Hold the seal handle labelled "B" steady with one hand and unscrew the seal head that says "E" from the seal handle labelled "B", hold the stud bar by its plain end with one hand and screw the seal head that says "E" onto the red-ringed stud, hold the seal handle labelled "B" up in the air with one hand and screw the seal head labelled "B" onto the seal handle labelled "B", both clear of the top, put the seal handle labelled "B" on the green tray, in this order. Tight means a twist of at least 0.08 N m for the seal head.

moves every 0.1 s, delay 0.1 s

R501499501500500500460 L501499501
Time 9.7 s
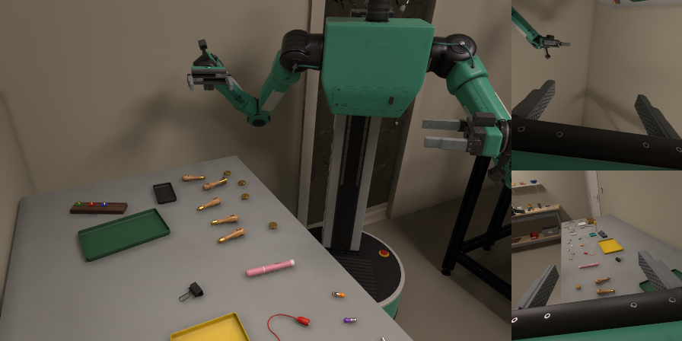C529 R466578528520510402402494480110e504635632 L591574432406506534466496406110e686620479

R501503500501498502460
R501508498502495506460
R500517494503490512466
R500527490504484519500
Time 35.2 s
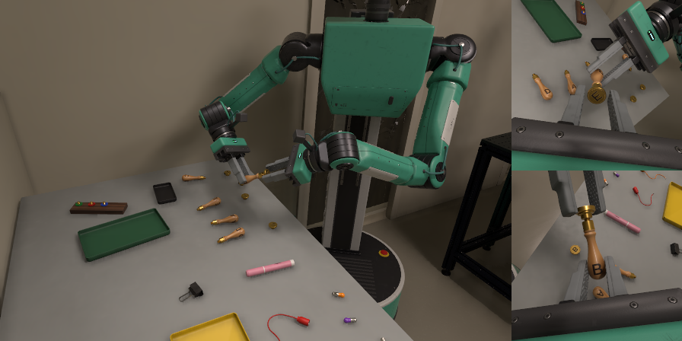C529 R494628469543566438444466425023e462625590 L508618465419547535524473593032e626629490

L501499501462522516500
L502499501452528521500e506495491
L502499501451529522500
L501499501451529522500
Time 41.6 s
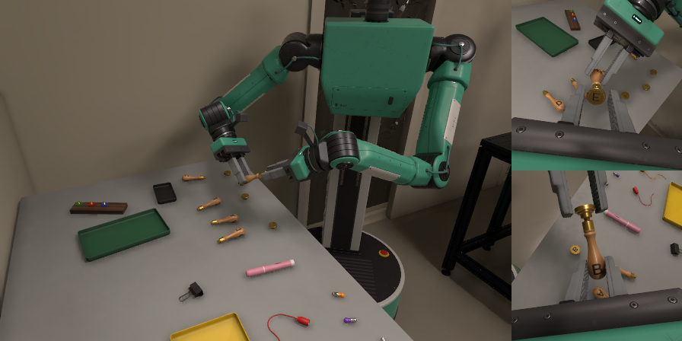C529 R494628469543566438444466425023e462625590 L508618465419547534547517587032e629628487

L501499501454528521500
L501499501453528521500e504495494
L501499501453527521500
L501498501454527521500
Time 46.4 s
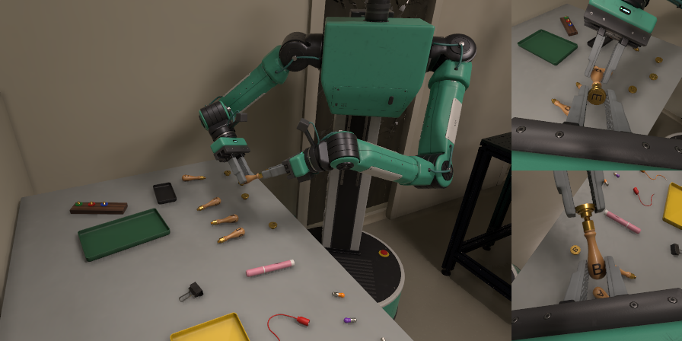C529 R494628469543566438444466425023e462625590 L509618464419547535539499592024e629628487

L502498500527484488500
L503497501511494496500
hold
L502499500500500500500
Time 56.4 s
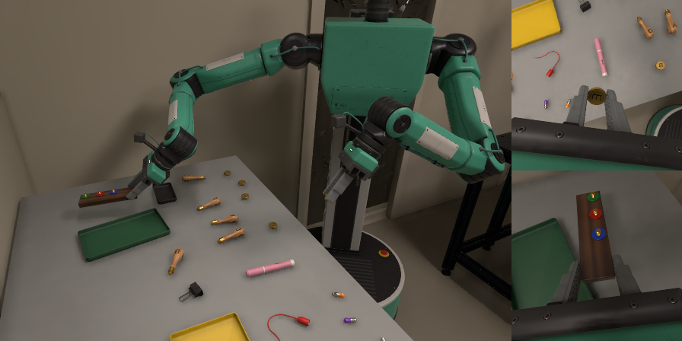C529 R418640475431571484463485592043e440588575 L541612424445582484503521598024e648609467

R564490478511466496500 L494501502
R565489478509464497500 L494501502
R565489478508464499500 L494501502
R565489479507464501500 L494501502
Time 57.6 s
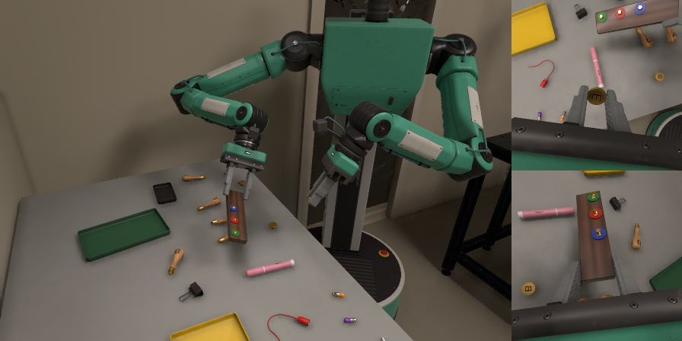C529 R496628448489572431416456468043e444597558 L532615426445582484503521598024e640609468

R559488482493470510500 L496500502
R547490486494477508500 L498500502
R532493491495484505500 L499500501
R516496497497492502500 L500499501
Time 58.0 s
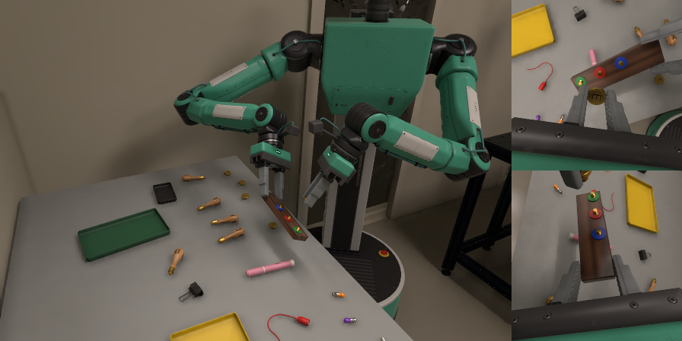C529 R513625443503566425434445449043e448602550 L530616426445582484503521598024e639608468

R505497500
hold
hold
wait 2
L501502501
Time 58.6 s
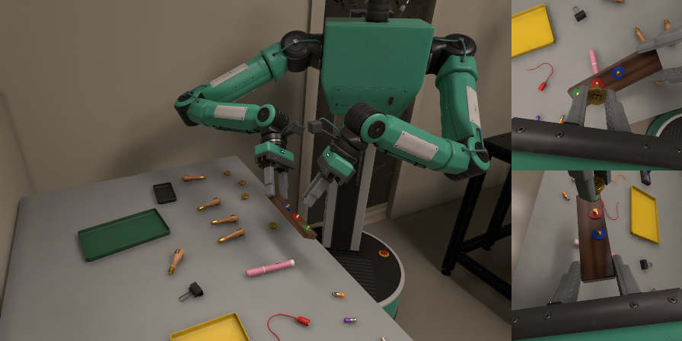C529 R514624443504566425434445448043e448602550 L530616426445582484503521598024e639608468

L499506501
L498510501500500501500
L496511501499500501500
L496511500
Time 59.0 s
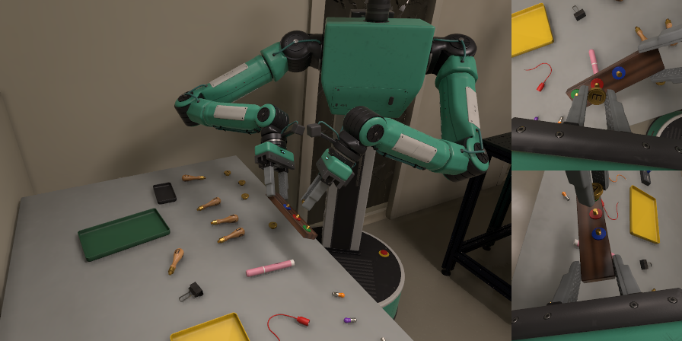C529 R514624443504566425434445448043e448602550 L529620426444582484503521598024e639610470

L495509500
L497506500
L497504500
L499502500
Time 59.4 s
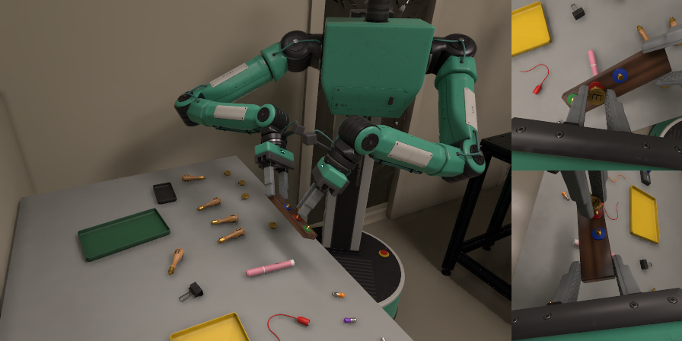C529 R514625443504566425434445448044e448602550 L527623425444581484502521598024e637611470

L500501500
hold
L501500501
R502498501
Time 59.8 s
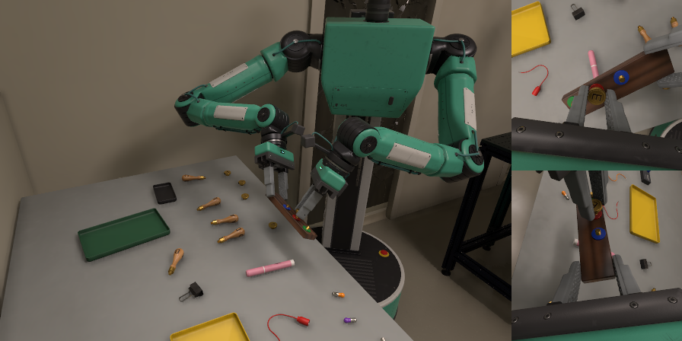C529 R513625443503566425434445448043e448602549 L527624425444581484503521598024e637611470

hold
L501499501498503500500
L501499501486520496500
L501499501474538493500
L501499501467548491500
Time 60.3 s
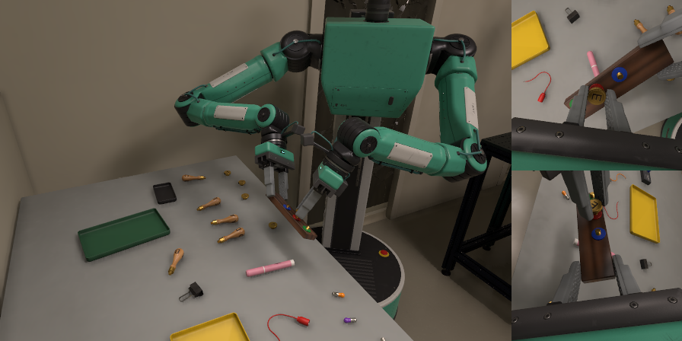C529 R514625443503566425434445448043e448602549 L527624425444581484530538588024e639608468

L501500501466549491500
L501499501466549490500
L501499501466549490500
L501499501466550490500
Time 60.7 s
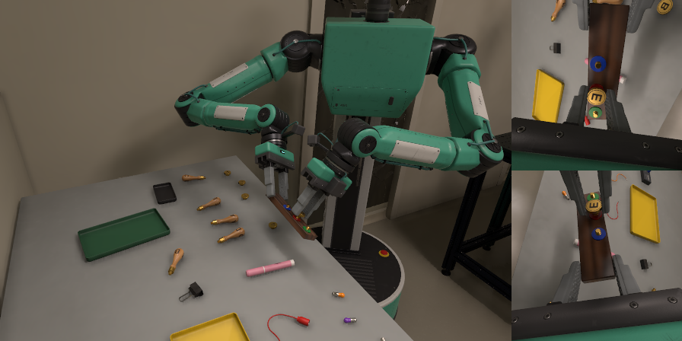C529 R514625443504566425434445448043e448602549 L527624425444581484581558511024e644600463

L501500501466550490500
L501500501466550490500
L502499501466550490500
L501499501466550490500
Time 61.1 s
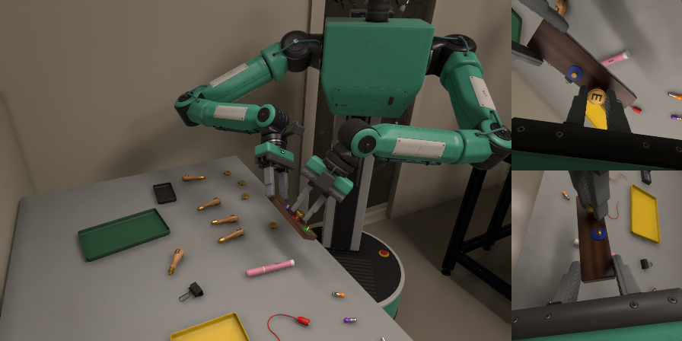C529 R514625443504566425434445448043e448602549 L527624425444581484566532432024e646593460

L501499501466550490500
L501500501466550490500
L501499500466550490500
L501499500465550490500
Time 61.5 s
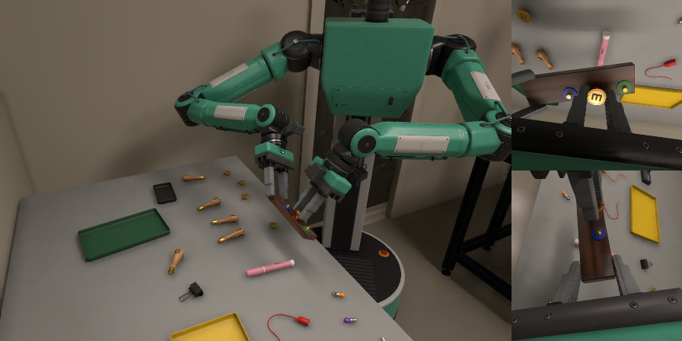C529 R514625443504566425434445448043e448602549 L527624425444581484512489401024e648586458

L501499500465550490500
L501499501466550490500
L501499501466550490500
L501499500466550490500
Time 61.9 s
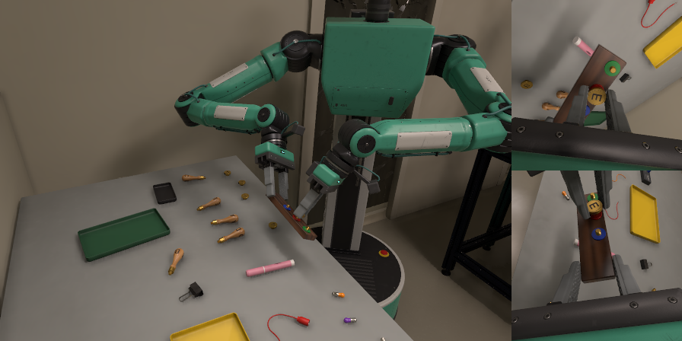C529 R514625443504566425434445448043e448602549 L527624425444581484444449435024e648579456

L501499501466550490500
L501499501466550490500
L501499501466550490500
L501499501466550489500
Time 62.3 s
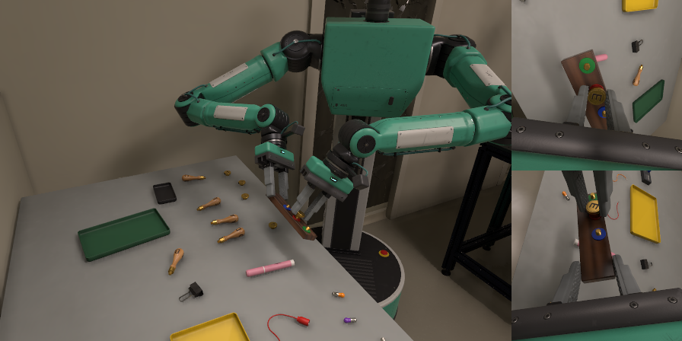C529 R514625443504566425434446448043e448602550 L526624425443581484418445515024e649575455

L501498501468546490500
L503497501479529493500
L504495502491512497500
hold
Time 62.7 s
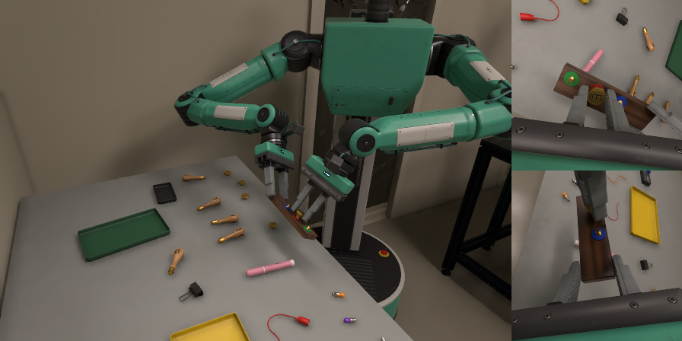C529 R514624443505565425434445448043e448602550 L527623425444581483431466564024e649571455

L502497501
hold
hold
L502497501500500500510
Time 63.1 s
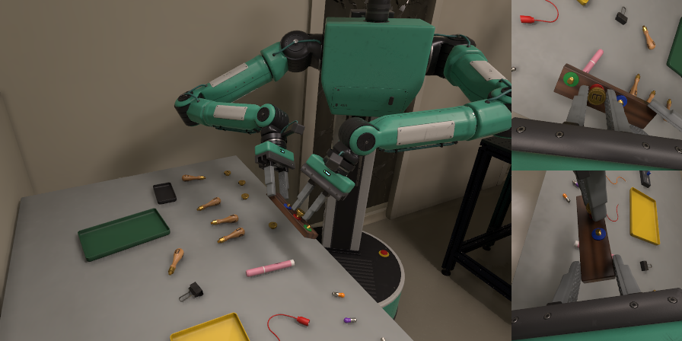C529 R514624443505565424434445448043e448602550 L527623425444582483431466564024e648571455

L503497501500500501508
hold
hold
L501499501502497500500
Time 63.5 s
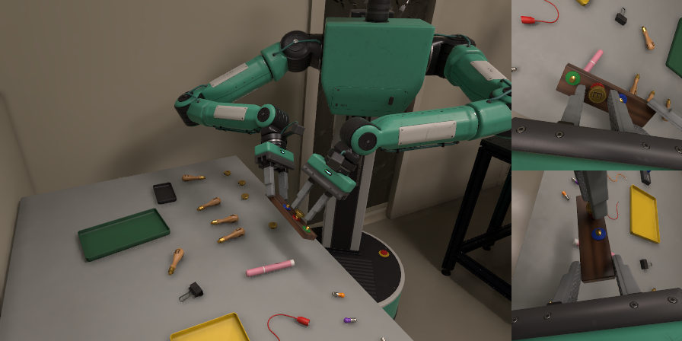C529 R514625443504566425434445448043e448602550 L527623425444581483431465564032e649571455

L500500501513481503500
L500500502525464507500
L501500502531454510500
L502499501532452510500
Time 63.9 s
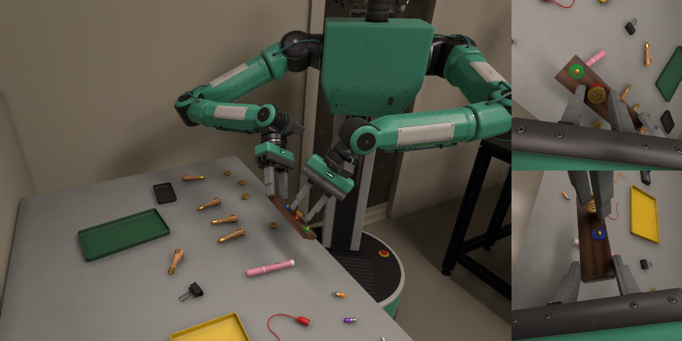C529 R514625443504566425434445448043e448602550 L527623425444581484417447518032e649574455

L502499501532452510500
L501499501532453509500
L500499501532453509500
L500500501532453510500
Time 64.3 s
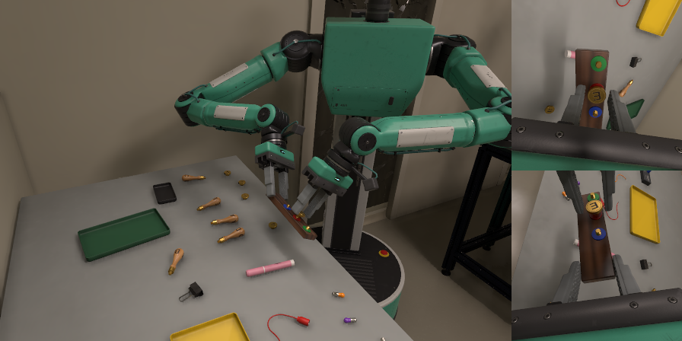C529 R514624443504566425434445448043e448602550 L527623425445582484447450431032e648578456

L501500501532452510500
L501499501532452510500
L501499502532452510500
L500499501532453509500
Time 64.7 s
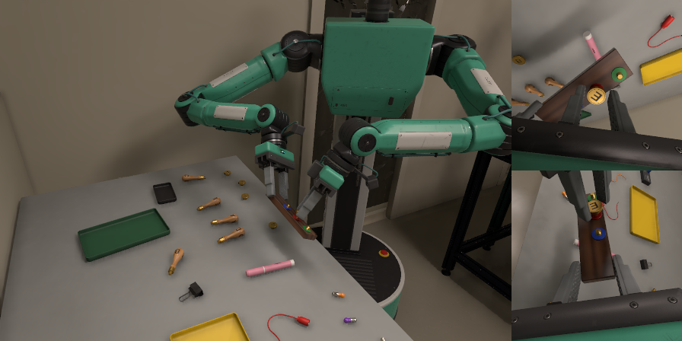C529 R514624443504566425434445448043e448602550 L527623425444581484504483402032e648584457

L501499501532453509500
L501499501532453510500
L501500501532453510500
L501499501532453509500
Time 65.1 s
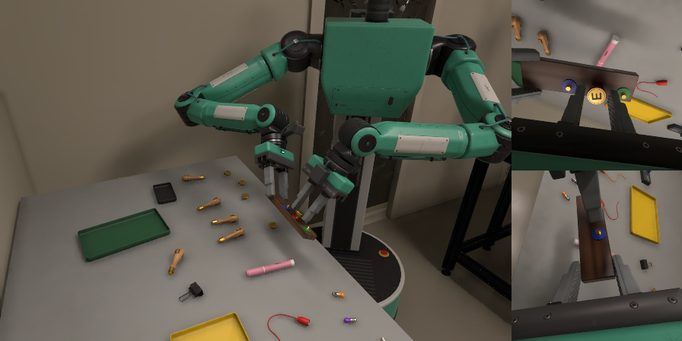C529 R514624443504566425434445448043e448602550 L527623425444581484563530429032e647591459

L501499501532452509500
L501499501532452509500
L501499501532452509500
L501499501532452509500
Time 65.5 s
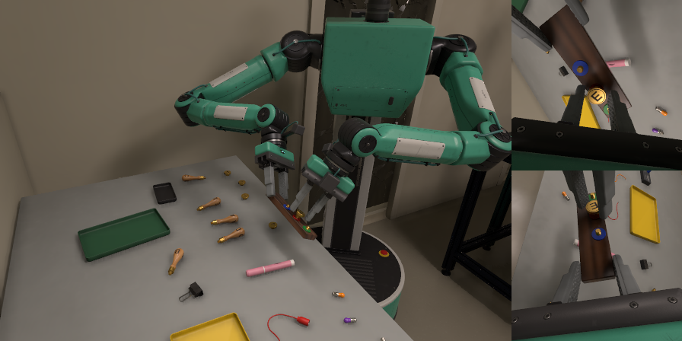C529 R514624443504566425434445448043e448602550 L527623425444581484580558514032e645597462

L501499501532452510500
L501499501532453510500e489520512
L501499502532453509500
L501499502530456508482
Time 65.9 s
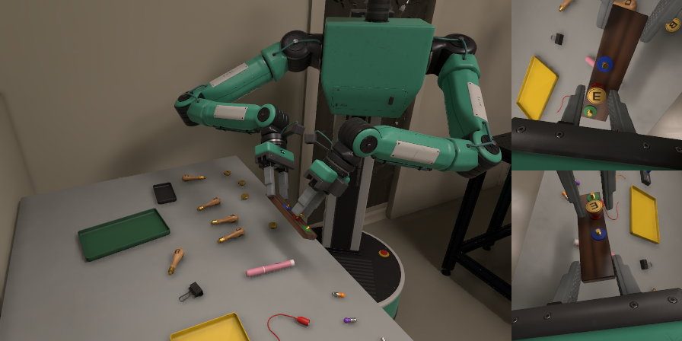C529 R514624443504566425434445448043e448601550 L527623425444581484546546576032e641605466

L501499501519472505500
L501499501507489502500
L502499501501498501500
L502499501498503500500
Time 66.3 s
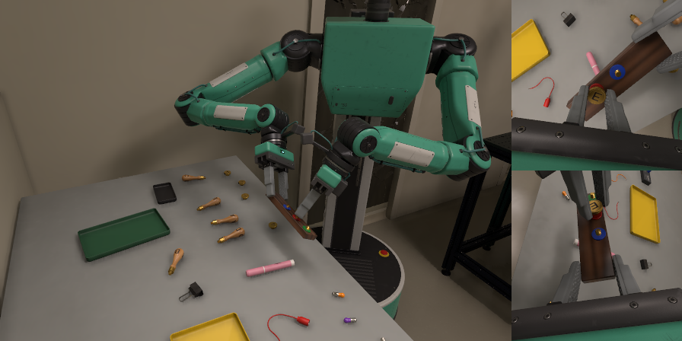C529 R514625443504566425434445448043e448601550 L527623425444581484522534591024e639608468

L501499501487519496500
L501498501475536493500
L501499501469546491500
L501499501467548491500
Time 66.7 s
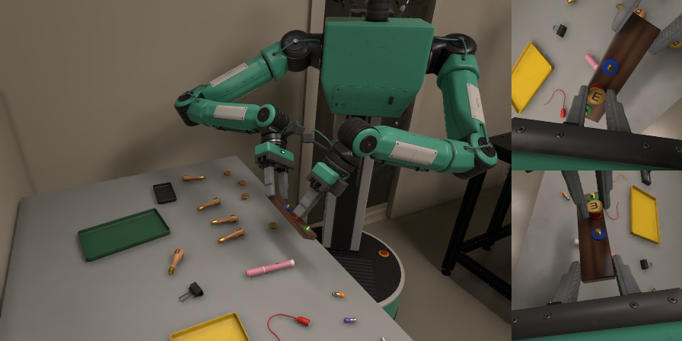C529 R514625443504566425434445448043e448601550 L527623425444581484559553561024e642603465

L501499501467548491500
L502499501467548491500
L501498501467548491500
L501498501468547490500
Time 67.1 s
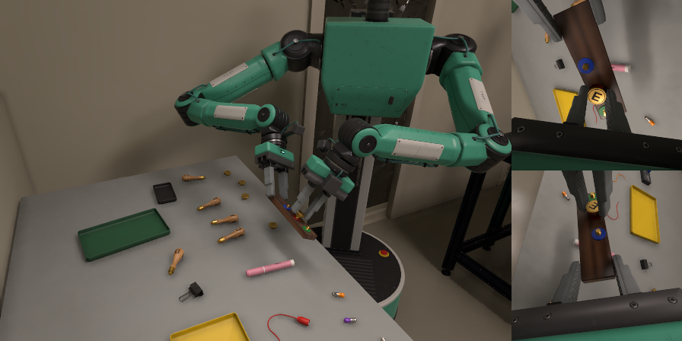C529 R514625443504566425434445448043e448601550 L527623425444581484582551472024e646596461

L501499501468547490500
L501499501467548491500
L502499501467548491500
L502498501468548490500
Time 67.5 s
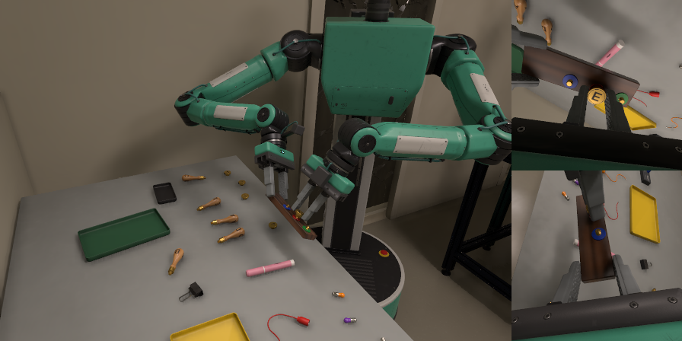C529 R514624443504566425434445448043e448601550 L527623425444581484544513411024e647589459

L501498501468548490500
L501499501467548491500
L501499501467548491500
L502498501467548491500
